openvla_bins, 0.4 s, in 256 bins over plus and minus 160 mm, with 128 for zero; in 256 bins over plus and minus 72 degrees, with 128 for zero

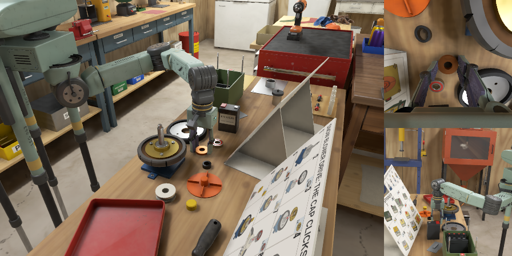R 34 63 936, 1 85 53, -90 -22 38, 43. Base. Camera 570, -2 -85 -53

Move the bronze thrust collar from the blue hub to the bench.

128 130 129 128 128 128 71 128 128 128
